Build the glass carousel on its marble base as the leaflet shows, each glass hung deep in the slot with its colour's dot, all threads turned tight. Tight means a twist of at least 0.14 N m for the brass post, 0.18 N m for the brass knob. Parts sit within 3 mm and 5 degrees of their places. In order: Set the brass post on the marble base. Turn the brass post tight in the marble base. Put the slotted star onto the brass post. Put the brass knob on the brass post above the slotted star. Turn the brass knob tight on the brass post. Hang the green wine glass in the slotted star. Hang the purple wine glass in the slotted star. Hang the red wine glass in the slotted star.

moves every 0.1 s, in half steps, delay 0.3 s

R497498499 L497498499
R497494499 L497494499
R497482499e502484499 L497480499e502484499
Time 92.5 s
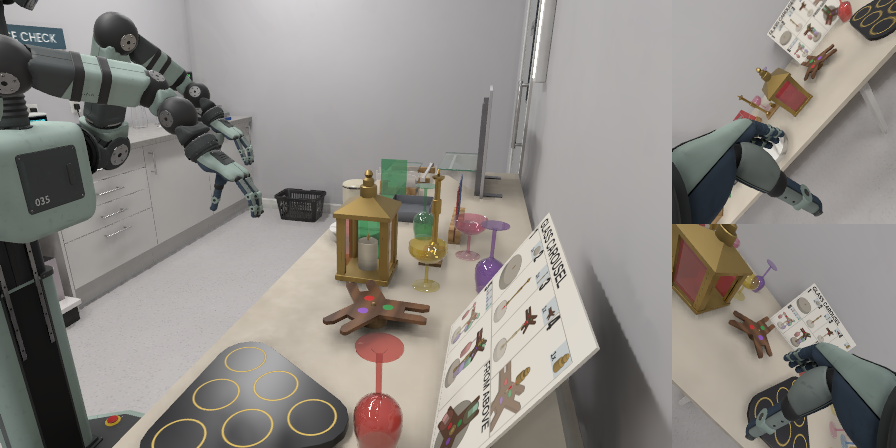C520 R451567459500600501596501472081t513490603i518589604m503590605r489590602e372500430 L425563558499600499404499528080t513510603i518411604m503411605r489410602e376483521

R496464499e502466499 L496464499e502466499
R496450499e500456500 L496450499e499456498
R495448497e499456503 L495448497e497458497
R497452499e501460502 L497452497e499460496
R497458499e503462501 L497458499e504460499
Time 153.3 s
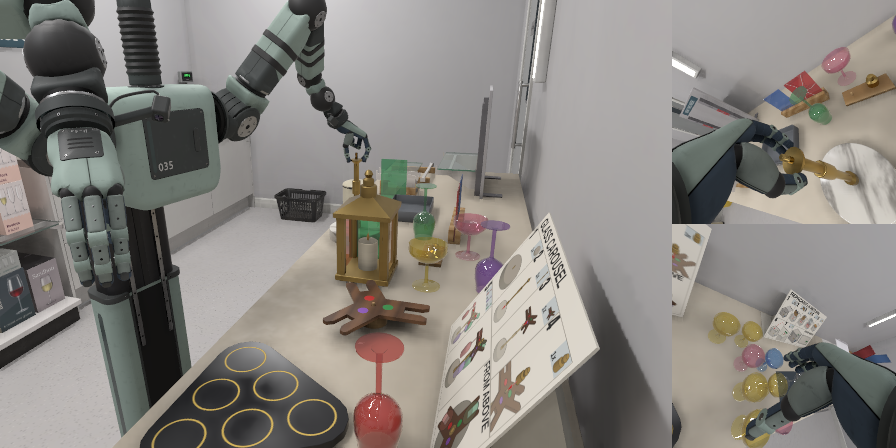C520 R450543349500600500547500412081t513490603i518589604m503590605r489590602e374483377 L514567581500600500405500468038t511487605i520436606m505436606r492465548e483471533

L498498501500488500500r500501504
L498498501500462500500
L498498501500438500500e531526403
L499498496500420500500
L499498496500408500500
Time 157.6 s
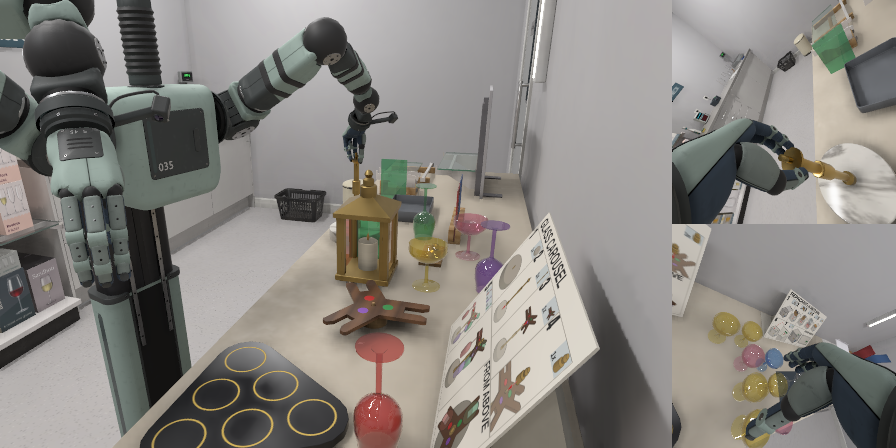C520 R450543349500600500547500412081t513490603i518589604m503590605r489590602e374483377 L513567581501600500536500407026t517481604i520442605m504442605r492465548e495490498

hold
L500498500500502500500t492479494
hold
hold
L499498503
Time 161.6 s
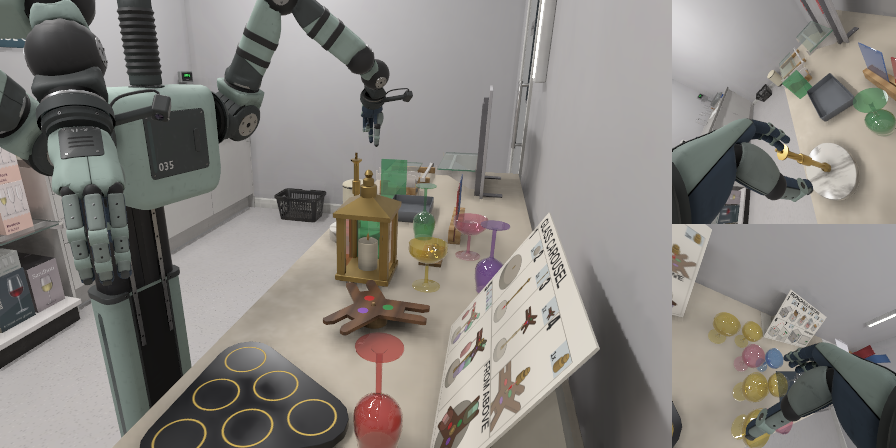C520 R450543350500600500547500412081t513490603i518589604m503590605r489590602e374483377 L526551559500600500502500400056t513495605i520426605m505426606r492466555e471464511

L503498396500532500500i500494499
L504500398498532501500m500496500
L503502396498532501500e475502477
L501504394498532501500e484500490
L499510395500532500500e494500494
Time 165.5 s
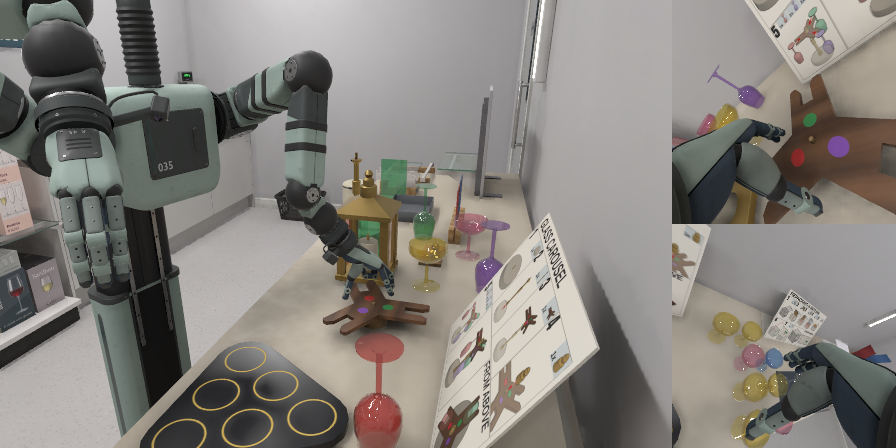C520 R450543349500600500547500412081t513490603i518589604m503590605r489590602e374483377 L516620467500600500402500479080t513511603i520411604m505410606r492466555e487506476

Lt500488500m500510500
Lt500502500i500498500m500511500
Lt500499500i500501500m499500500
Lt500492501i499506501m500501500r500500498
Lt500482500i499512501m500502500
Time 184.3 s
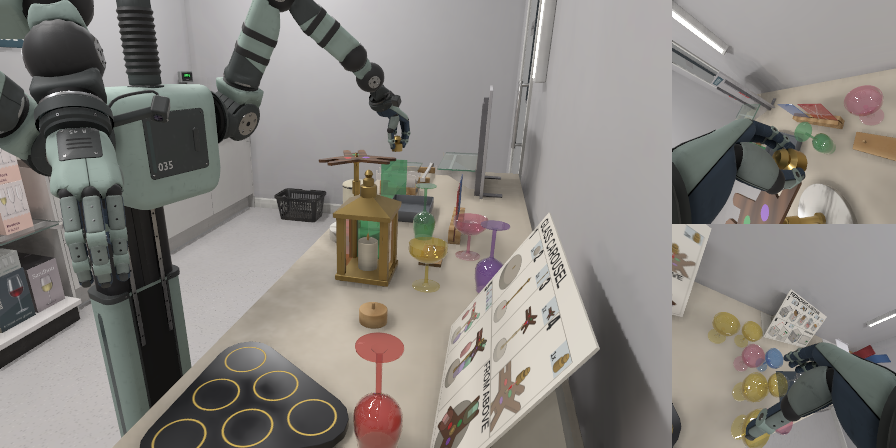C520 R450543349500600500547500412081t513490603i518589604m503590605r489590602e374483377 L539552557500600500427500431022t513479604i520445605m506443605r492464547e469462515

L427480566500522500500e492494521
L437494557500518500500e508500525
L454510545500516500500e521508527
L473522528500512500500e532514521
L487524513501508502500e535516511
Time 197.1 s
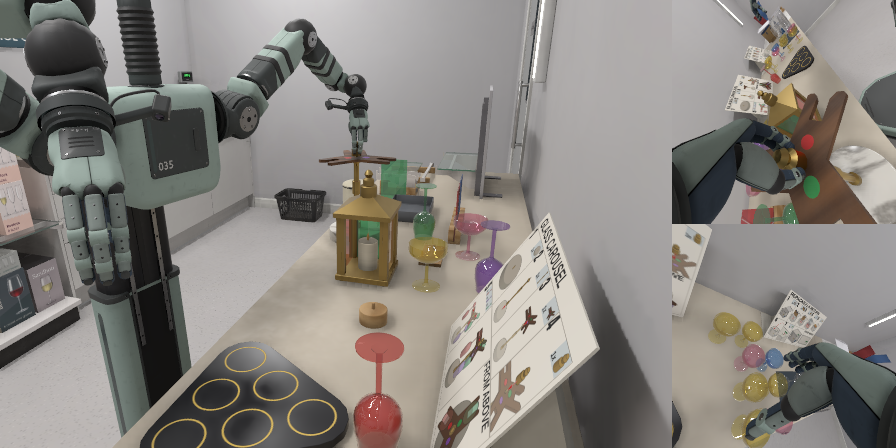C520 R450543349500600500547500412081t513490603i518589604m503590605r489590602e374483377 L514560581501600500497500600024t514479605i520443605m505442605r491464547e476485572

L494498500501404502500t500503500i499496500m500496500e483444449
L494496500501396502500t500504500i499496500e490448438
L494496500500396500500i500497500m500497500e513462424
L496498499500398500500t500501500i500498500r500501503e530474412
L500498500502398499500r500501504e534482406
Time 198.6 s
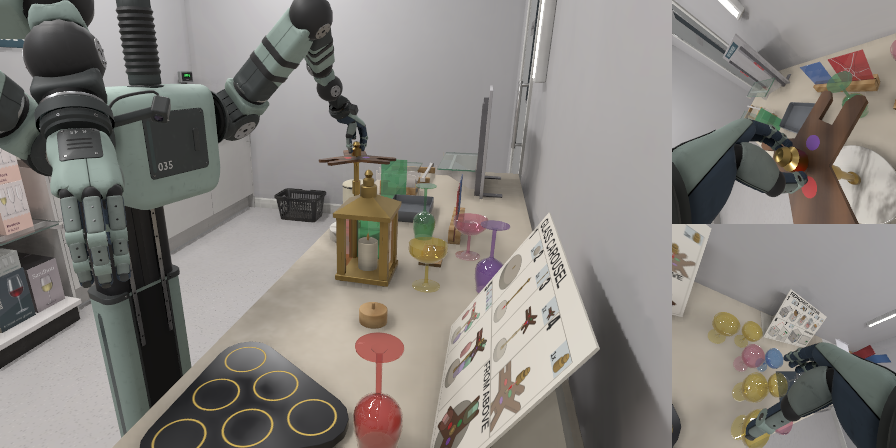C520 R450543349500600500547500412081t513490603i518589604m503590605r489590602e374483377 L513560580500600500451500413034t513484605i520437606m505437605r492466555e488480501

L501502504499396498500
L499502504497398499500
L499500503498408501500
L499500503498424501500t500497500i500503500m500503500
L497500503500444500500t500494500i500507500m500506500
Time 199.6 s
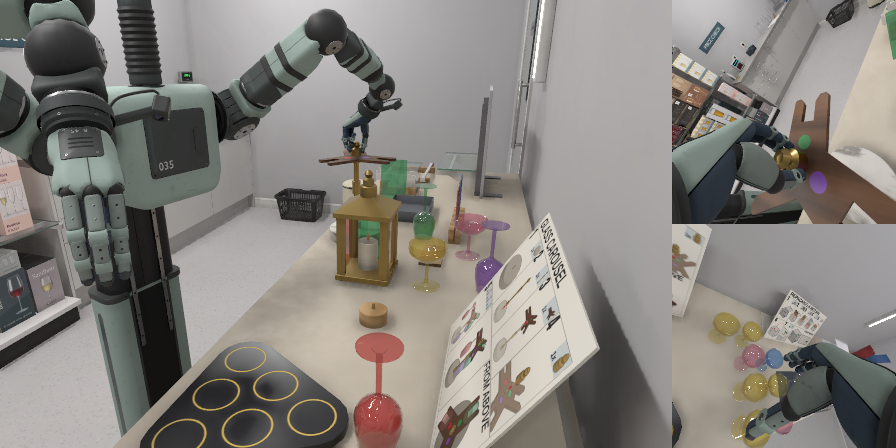C520 R450543349500600500547500412081t513490603i518589604m503590605r489590602e374483377 L514560581500600500578500438024t513480605i520443606m505442606r492466556e495484508

L496500501500508500500t501488497r500500497e503510489
L496498501500532500500t501488497i499508498m500508498e501518464
L496496501500560500500m500507498r500500498
L496496501500584500500r500500498
L496496501502600499500r500500498
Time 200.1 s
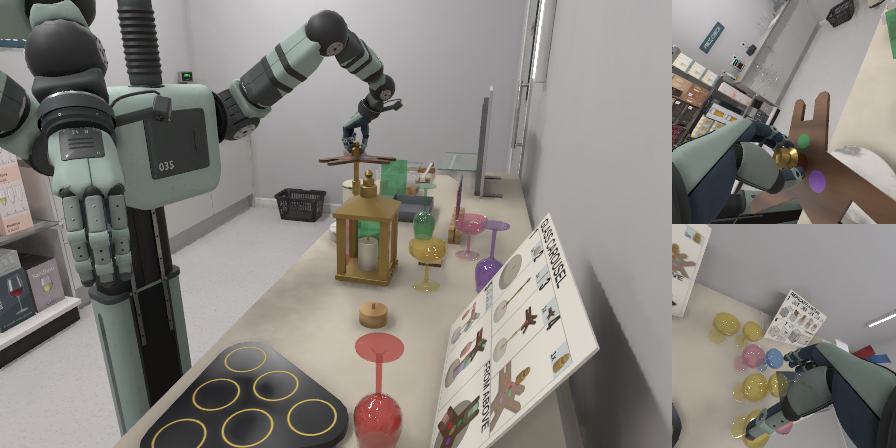C520 R450543349500600500547500412081t513490603i518589604m503590605r489590602e374483377 L514560581500600500576500435023t513478604i520442605m505442605r492466553e495485508

L496496501502606499500e480506458
L496496501502608499500r500500498
L496496501502608499500
L497496503500606500500
L497498503500604500500t499488497r500499498e485432595
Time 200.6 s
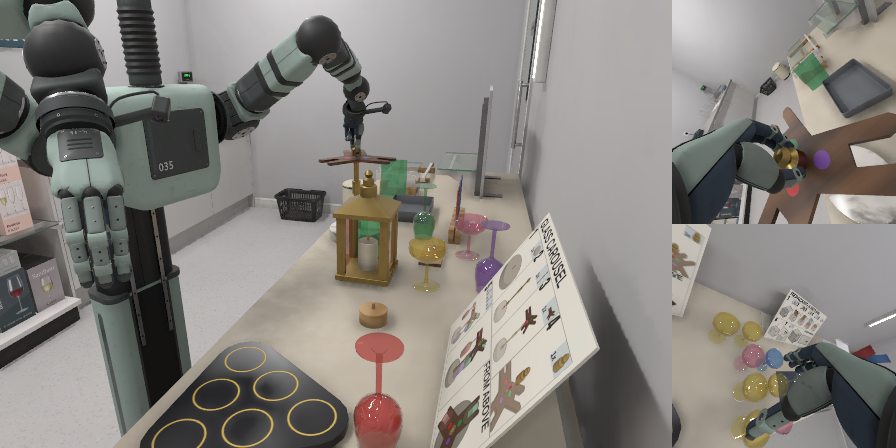C520 R450543349500600500547500412081t513490603i518589604m503590605r489590602e374483377 L514560580500600500491500400023t514478604i520443605m505443605r492466550e491488494

L497498503502604499500
L496498501502606499500
L496500501500608500500
L496500501498608501500r500499499
L498500501498610501500e476504624
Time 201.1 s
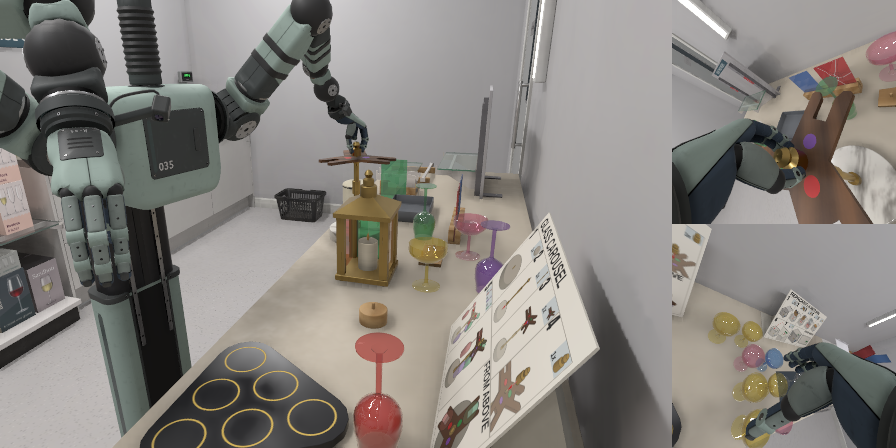C520 R450543349500600500547500412081t513490603i518589604m503590605r489590602e374483377 L514560580500600500418500443023t514478604i520443605m505443605r492465548e487474513

L498500501498610501500
L497500499500610500500
L497500499500610500500
L499500498498608501500e487538582
L499500498498608501500e480540580
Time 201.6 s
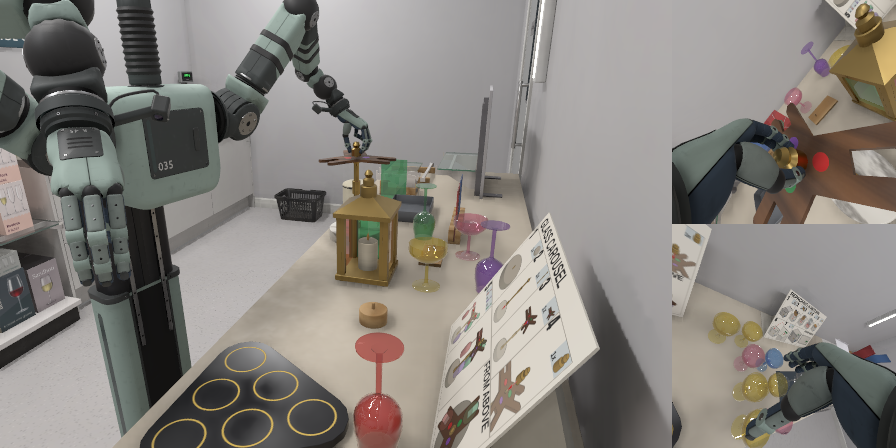C520 R450543349500600500547500412081t513490603i518589604m503590605r489590602e374483377 L514560581500600501408500539022t514478604i520443605m505443605r492464547e478470547

L499498498499602498500t499492498i499504499m500504499
L499498498500586500500t500497500i500501500m500501500
L499500496500560500500t500499500i500499500m500499500
L497500497500512500500t500500499i500499500
L497498499500464500500t499500500i500499500m500498500e489476485
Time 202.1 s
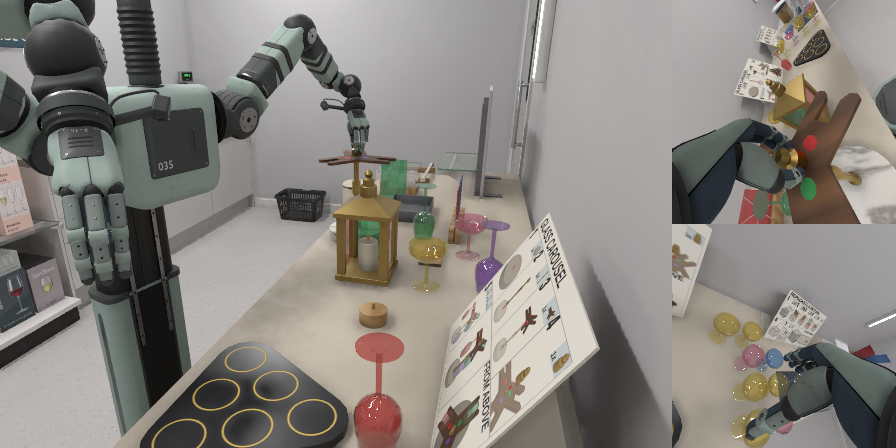C520 R450543349500600500547500412081t513490603i518589604m503590605r489590602e374483377 L514560581500600500487500599023t513479604i520443605m505443605r492464547e476483570

L496496499500426500500t499500500i500498500m500498500
L494496500500406500500t500503500i500496500m500496500
L494498500500398500500e495450441
L496498499500396500500i500498500e515462425
L496498501500396500500r500501503e527472415
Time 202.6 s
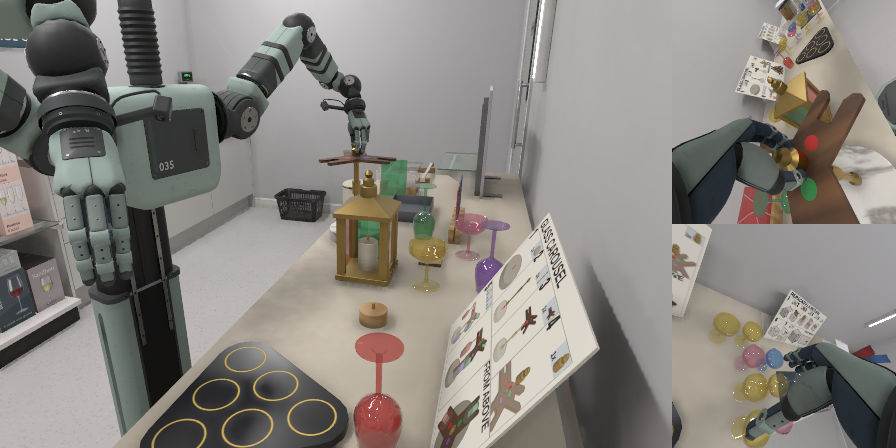C520 R450543349500600500547500412081t513490603i518589604m503590605r489590602e374483377 L514560581500600500453500588028t513481605i520440605m505440605r492464547e474477565

L499498503500398500500t499501500m500499500r500502505e532482407
L499498503502398499500r500501507
L498498501502398499500i500499500r500501505e527492390
L496496499499398498500r500500504
L497496499499398498500
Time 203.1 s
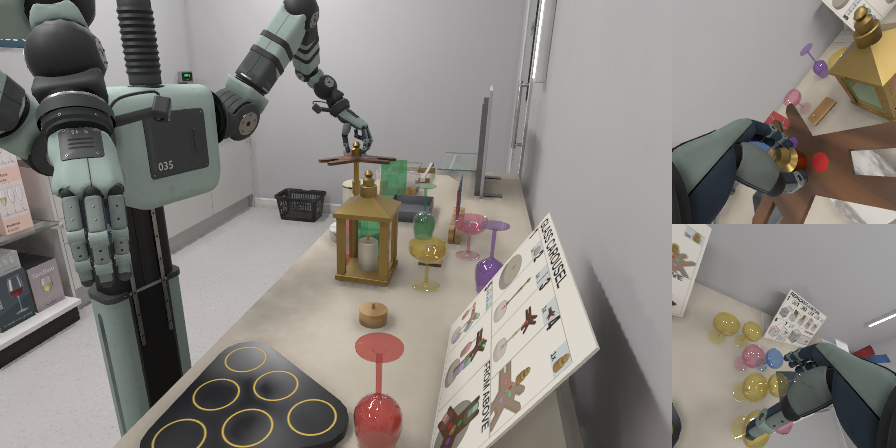C520 R450543349500600500547500412081t513490603i518589604m503590605r489590602e374483377 L514560581500600500401500511033t513484604i520438605m505438605r492466551e480470542

L500496500499398498500
L500498500499398498500
L500498500499398498500
L501498502499396498500
L501498502497396499500
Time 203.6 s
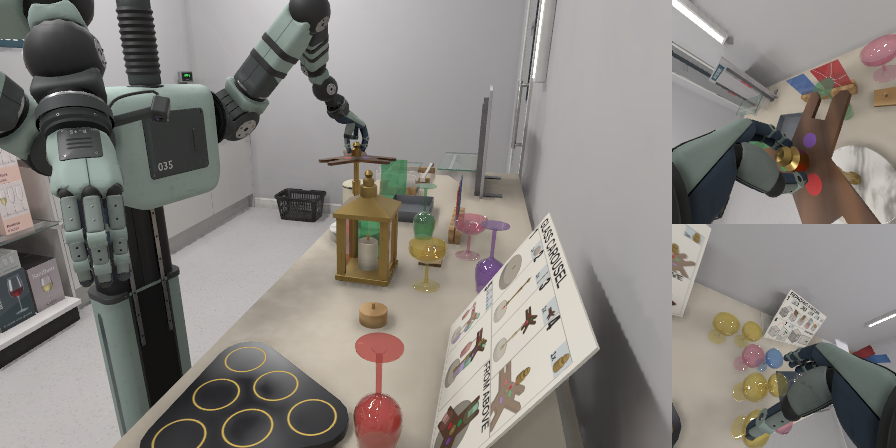C520 R450543349500600500547500412081t513490603i518589604m503590605r489590602e374483377 L513560581500600500427500432034t513484604i520437605m505437605r492466555e486473514

L499500503497396499500
L499500504499396498500
L501502504500398500500
L501502502498406501500e523496549
L499500503498420501500t500498500i500502500m500502500
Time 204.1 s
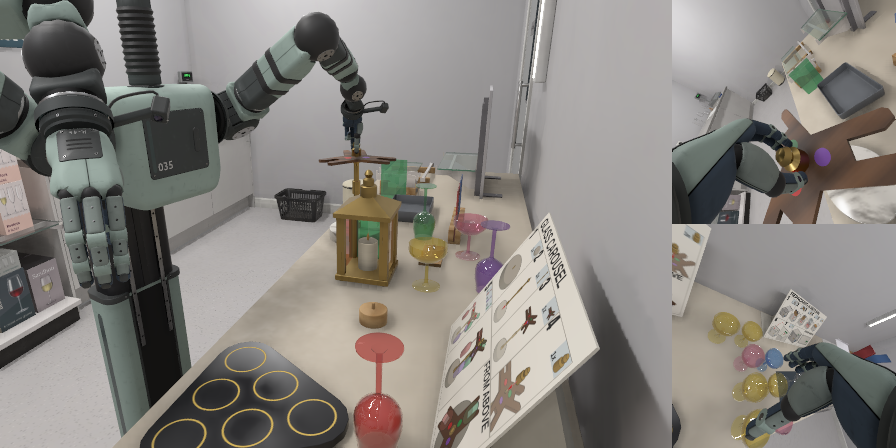C520 R450543349500600500547500412081t513490603i518589604m503590605r489590602e374483377 L513560580501600500514500401034t513484604i520437605m505437605r492466555e491488494

L496500501500442500500t500494500i500505500m500506500
L496500501499462498500t500491500i500508500m500509500
L496500499500480500500t500489500i500510500m500511500
L496500501500494500500t500498499i500499500m500501499
Lt501493498i499500499m500502498r500500499
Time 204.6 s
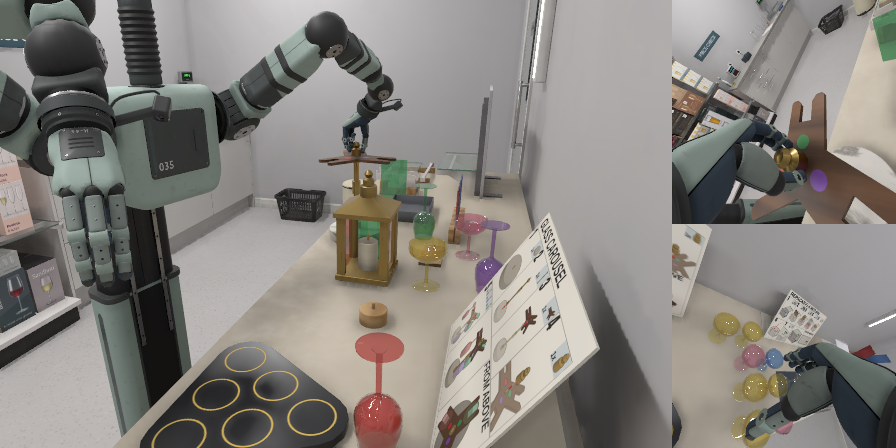C520 R450543349500600500547500412081t513490603i518589604m503590605r489590602e374483377 L514560581500600500577500436026t513480605i520441605m505442606r492466555e495485507

Lt502488496i499502498m500503497r500500497
Lt502487497i499504499m500505498
L496498501t501487497i499506499m500507498
Lt501488497r500500498
L494498502r500500498
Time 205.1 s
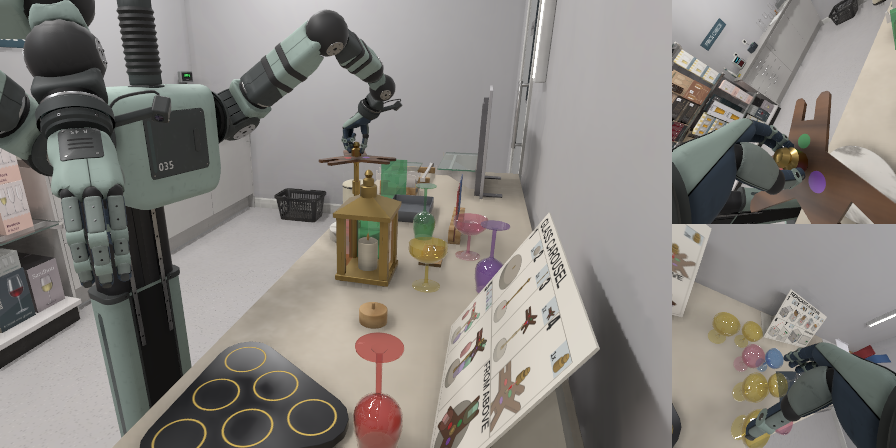C520 R450543349500600500547500412081t513490603i518589604m503590605r489590602e374483377 L514560581500600500579500438023t513478604i520442605m505442605r492466553e495485508

Lr500500498
hold
Lr500500498
hold
L494496500500516500500
L494496502500542500500r500499498
L494496502500570500500
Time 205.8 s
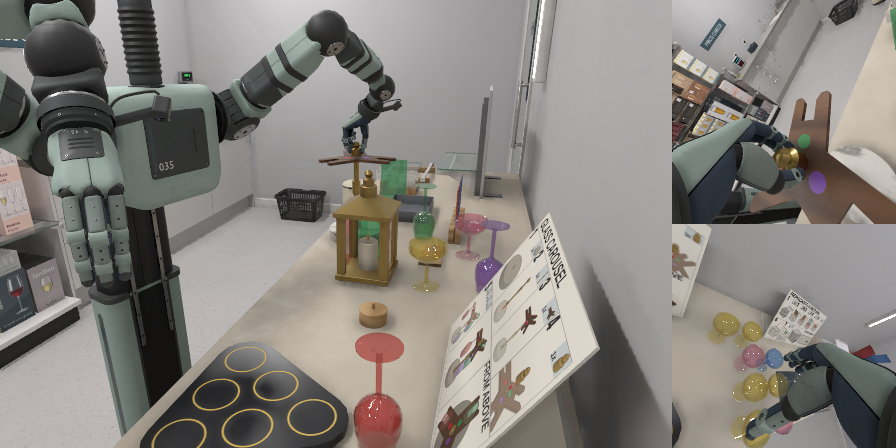C520 R450543349500600500547500412081t513490603i518589604m503590605r489590602e374483377 L514560581500600500579500438023t513479604i520443605m505443605r492466550e495485508

L494496502502592499500
L494496502502606499500e481516443
L494496502502610499500t499487497r500499499
L495496504502608499500
L495496504503608501500
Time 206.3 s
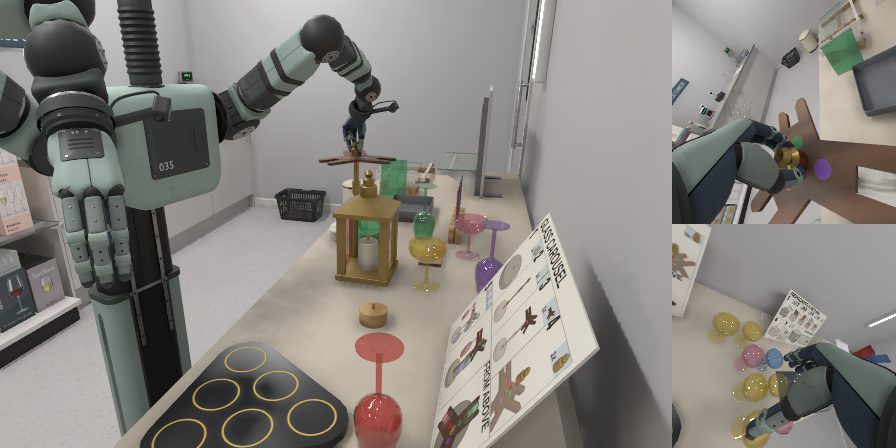C520 R450543349500600500547500412081t513490603i518589604m503590605r489590602e374483377 L513560581500600500533500406023t514479604i520443605m505444605r492465547e493488497

L495496504503608501500e487440576
L495498504502606499500t497488497m500505498
L495498504502606499500
L495498504500606500500
L495500504499608498500e460470646
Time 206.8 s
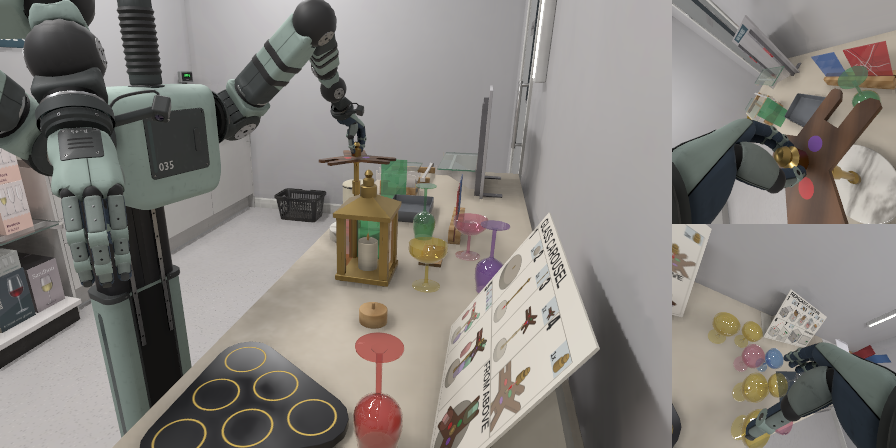C520 R450543349500600500547500412081t513490603i518589604m503590605r489590602e374483377 L513560581499600500439499421023t515478604i520441605m505443605r492464546e489480502

L497500503499610498500
L499500503500610500500t497490497i500508498m500507497
L499500503500610500500
L498500501499608498500
L497500499499608498500
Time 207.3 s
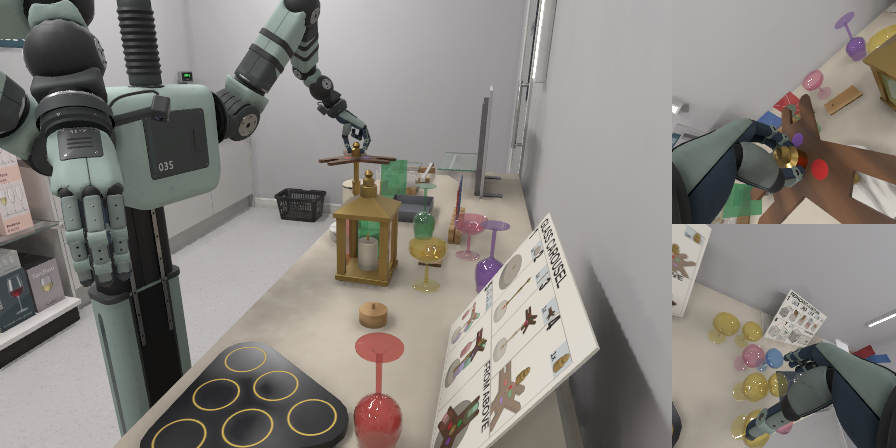C520 R450543349500600500547500412081t513490603i518589604m503590605r489590602e374483377 L513560581500600500402500517023t513477604i520441605m505442605r492464546e478469545

L497500499499610498500e492540577
L499498498499610498500t500489497i499505499m500507498e482540573
L499498498499598498500t501494499i499502500m500504499
L497498499502580499500t500499500i500499500m500499500
Lt500501500
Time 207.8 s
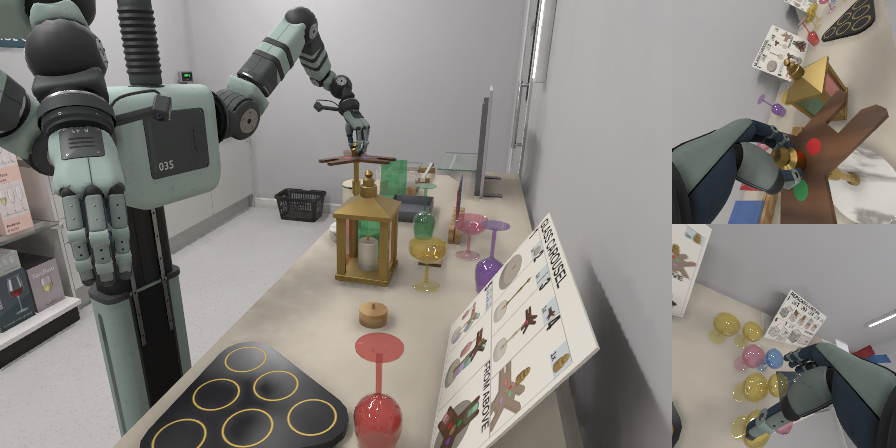C520 R450543349500600500547500412081t513490603i518589604m503590605r489590602e374483377 L513560581500600500463500593022t511478604i521443605m505442605r492464546e475479567

L497498499500490500500i500499500m500499500
L495498497498448501500t500501500i500499500m500499500
L494498500500416500500i500498500m500498500
L494498502500402500500t500503500i500497500m500496500
L494498502500396500500m500497500e496452438
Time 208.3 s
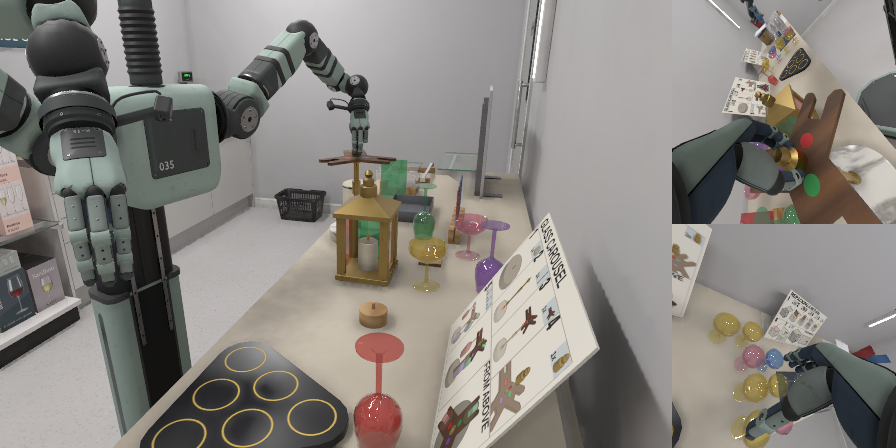C520 R450543349500600500547500412081t513490603i518589604m503590605r489590602e374483377 L514560581500600500487500599026t511480604i521441605m505441605r492464546e476484571

L496498501500396500500r500501503e513462424
L496496501502398499500t501502500r500501504e530476412
L498496501502398499500i499499500r500501504e534484405
L498498501499398498500r500501505
L496498501499398498500r500501504
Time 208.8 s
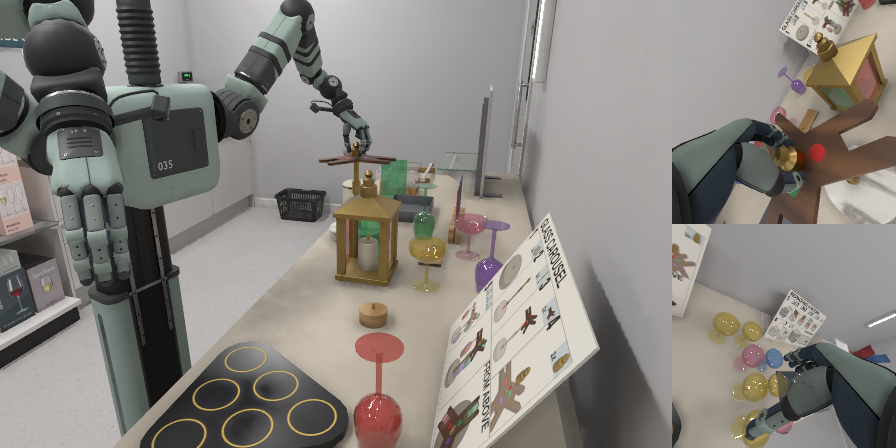C520 R450543349500600500547500412081t513490603i518589604m503590605r489590602e374483377 L513560581500600500413500549032t511483604i521438605m505437605r492465548e475472556

L496496499500398500500r500501504
L497496499500398500500r500500502
L499496498499398498500
L500498500499398498500
L500498500499396498500
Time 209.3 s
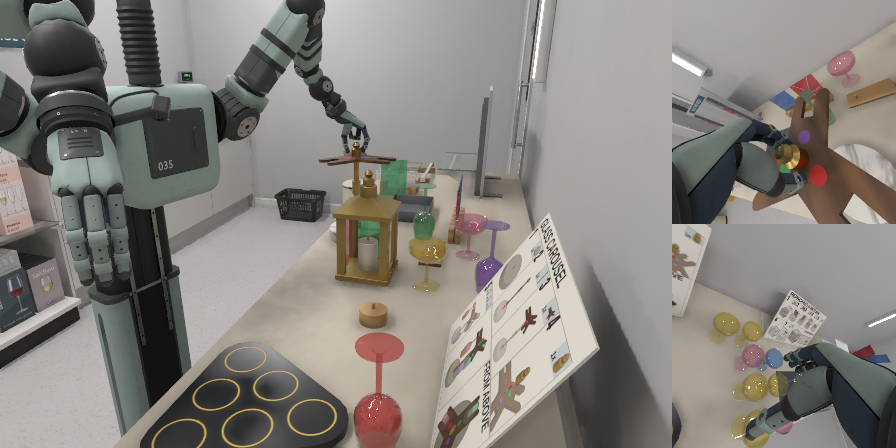C520 R450543349500600500547500412081t513490603i518589604m503590605r489590602e374483377 L513560581500600500410500457033t512484604i520437605m505437605r492467554e483469528

L501498502499396498500
L499498503499396498500e515554449
L499500503497396499500r500500501
L501502502497396499500
L501502504500402500500
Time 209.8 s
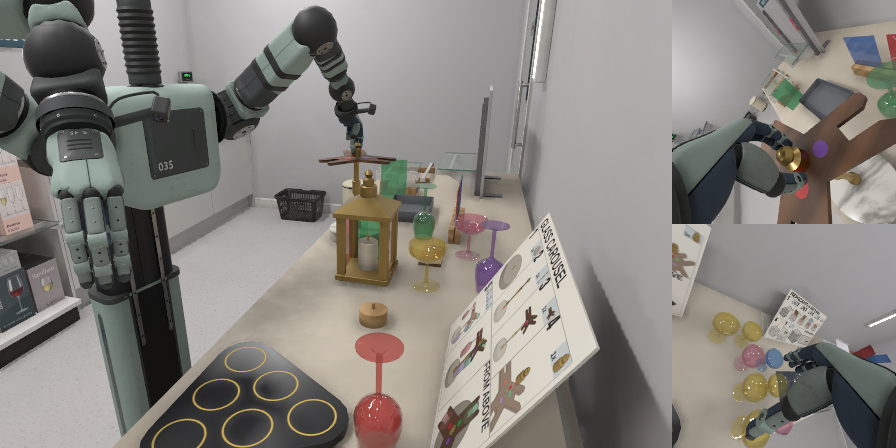C520 R450543349500600500547500412081t513490603i518589604m503590605r489590602e374483377 L513560580500600500483500401033t512484604i520437605m505437605r492466555e490484496

L499500503500410500500
L499500503498428501500t500497500i500503500m500503500
L497500503498450501500t500493500i500506500m500507500
L496500501500470500500t500490500i500509500m500510500
Lt500499500i500511500m500510500
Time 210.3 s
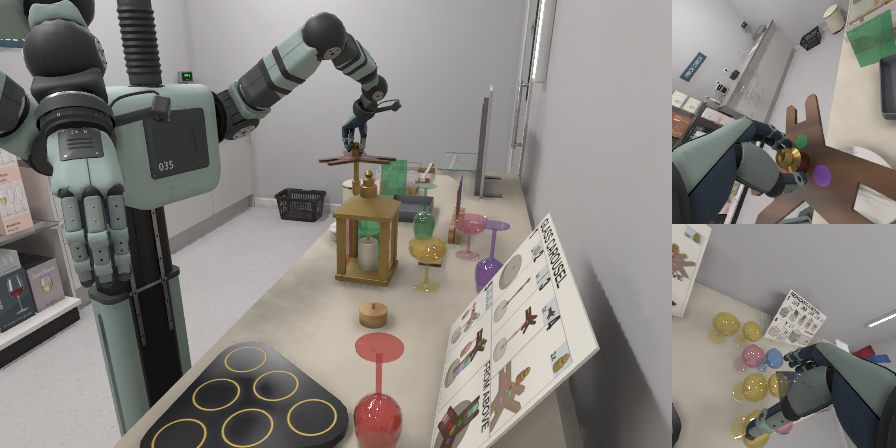C520 R450543349500600500547500412081t513490603i518589604m503590605r489590602e374483377 L513560581500600500566500425033t512484604i520437605m505437605r492466556e494487501

Lt501497499i500499500m500499499r500500499
Lt502491498i499500499m500500498r500500498
Lt502485496i499501498m500501497r500500497
Lt501487497
L497500503500504500500t501487497i499506499m500506499r500500498
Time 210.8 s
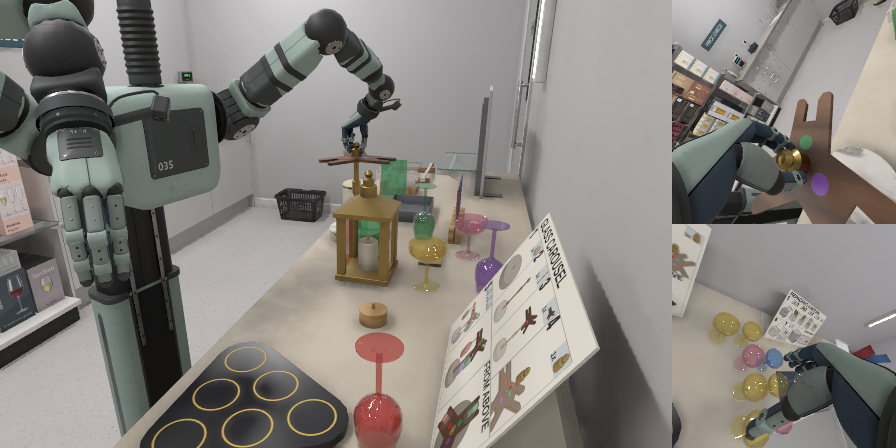C520 R450543349500600500547500412081t513490603i518589604m503590605r489590602e374483377 L513560581500600500579500438025t512482605i520444606m505444605r492466555e495484509

L495498504499526498500i499507499r500500498e501516470
L495498504499552498500r500500498
L496498501502580499500r500500498
L498498501503598501500
L497498503503608501500r500500498
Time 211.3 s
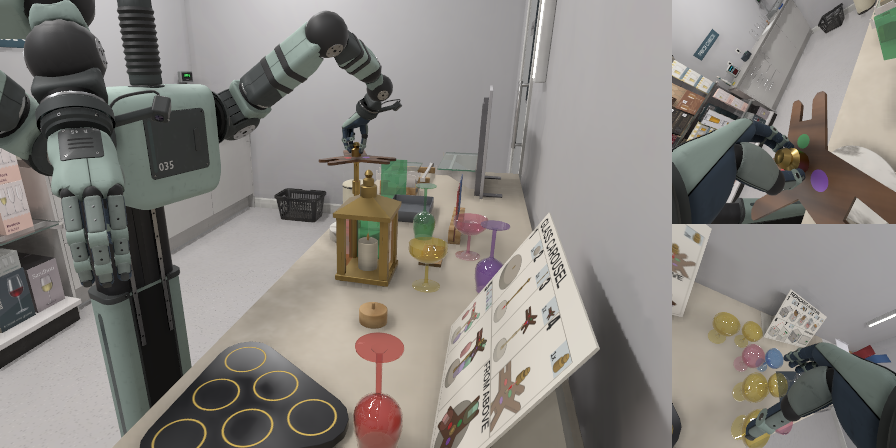C520 R450543349500600500547500412081t513490603i518589604m503590605r489590602e374483377 L513560581501600500565499424023t512480604i519443605m505444605r492466551e495487503

L497498503500608500500
L497498503500608500500e487468517
L497500503500608500500t499487497r500499498
L497500503502604499500
L496500501500602500500
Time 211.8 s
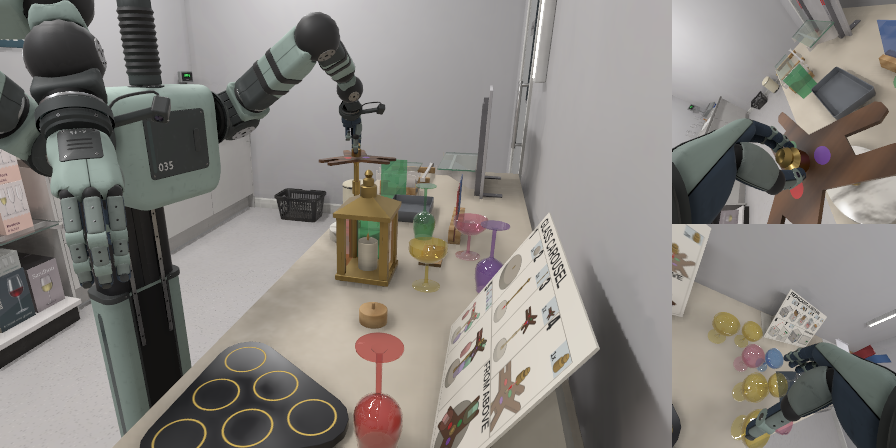C520 R450543349500600500547500412081t513490603i518589604m503590605r489590602e374483377 L513560581500600499485500401023t513479604i520443605m505443605r492466549e491487494

L496500501500604500500
L496502501500608500500t498489497r500499499e463456649
L496502501498608501500
L496502501498610501500
L497502499500610500500
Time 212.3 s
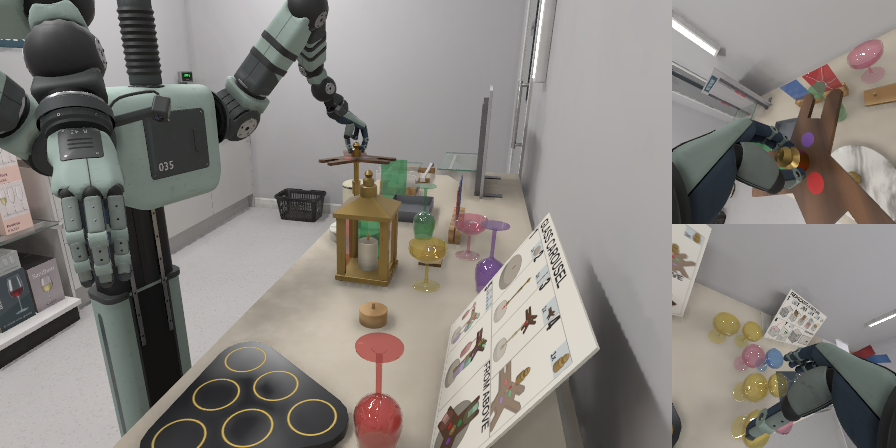C520 R450543349500600500547500412081t513490603i518589604m503590605r489590602e374483377 L513560581500600501406500466023t513478604i520442606m505443605r492465547e483469527

L497502499500608500500
L497502499498610501500
L497502499498610501500e492540583
L496502499498608501500e487540576
L497500497500606500500t501491498i500505499m500505498e491544568
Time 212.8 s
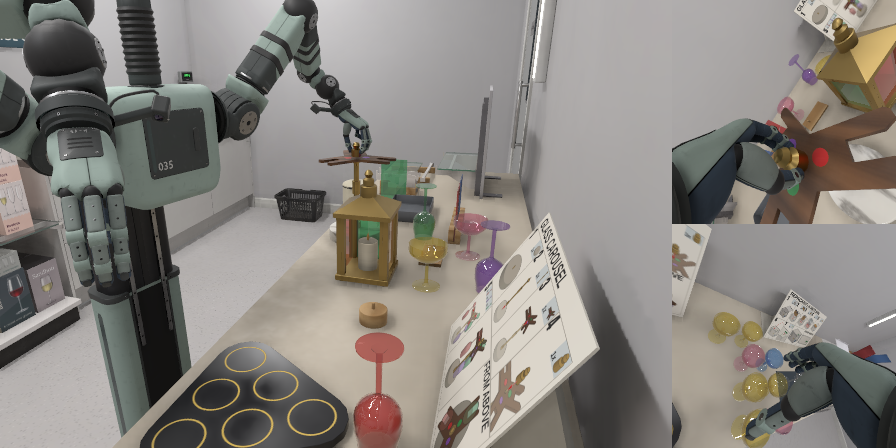C520 R450543349500600500547500412081t513490603i518589604m503590605r489590602e374483377 L514560581501600501421500561023t511478604i520442605m505443605r492464547e477473556

L497500497500592500500t500497499i500502499m500502499
L497500499501570502500t501500500i500499500m500499500
L496500499501522502500
L496498499500474500500t500501500i500498500m500499500
L495498497500434500500i500498500m500498500
